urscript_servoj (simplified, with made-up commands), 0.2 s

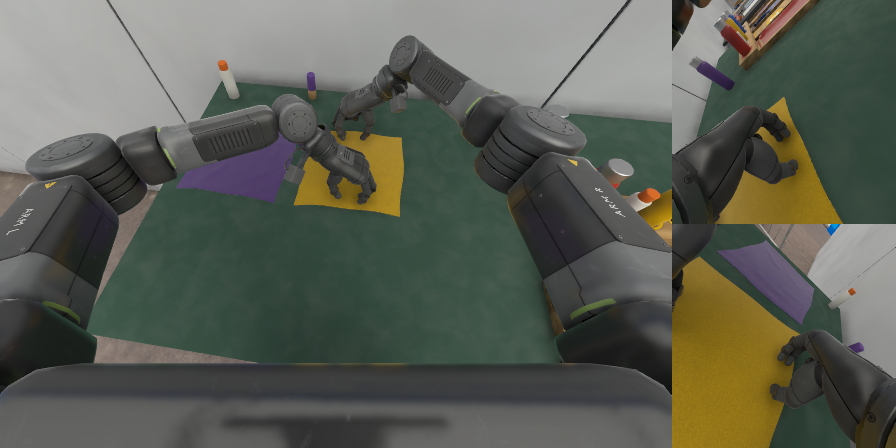R joints 81 10 -80 34 111 -65 -68, 637 -46 815, 0 1 -100, 14 99 1, 38, tips 15 20 124, 24 73 125, 7 73 125, -10 40 66, -21 39 60. L joints 77 24 -85 91 97 -56 -40, 440 -32 815, -1 -2 -100, 14 99 -2, 37, tips 15 -21 124, 23 -73 125, 6 -73 125, -10 -40 66, -21 -39 59. Torso joints 245. Base. Head 0 57. Camera 104 0 1314, 47 0 -89, 0 -100 0
right: servoj([1.4202, 0.1697, -1.3885, 0.5969, 1.9289, -1.1431, -1.1797])
right: rq_move(155)
right: set_thumb([0.015, 0.020, 0.124])
right: set_index([0.024, 0.073, 0.125])
right: set_middle([0.007, 0.073, 0.125])
right: set_ring([-0.010, 0.040, 0.066])
right: set_little([-0.021, 0.039, 0.060])
left: servoj([1.3386, 0.4263, -1.4834, 1.5803, 1.6894, -0.9840, -0.6958])
left: rq_move(155)
left: set_thumb([0.015, -0.021, 0.124])
left: set_index([0.023, -0.073, 0.125])
left: set_middle([0.006, -0.073, 0.125])
left: set_ring([-0.010, -0.040, 0.066])
left: set_little([-0.021, -0.039, 0.059])
set_torso([0.245])
set_base([0.000, 0.000, 0.0000])
set_head([-0.0002, 1.0007])

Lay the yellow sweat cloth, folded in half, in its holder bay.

right: servoj([1.4161, 0.1676, -1.3874, 0.5928, 1.9278, -1.1415, -1.1842])
right: set_index([0.023, 0.074, 0.125])
left: servoj([1.3350, 0.4250, -1.4844, 1.5766, 1.6877, -0.9823, -0.6991])
left: rq_move(157)
left: set_middle([0.006, -0.072, 0.125])
set_base([0.000, 0.000, -0.0001])
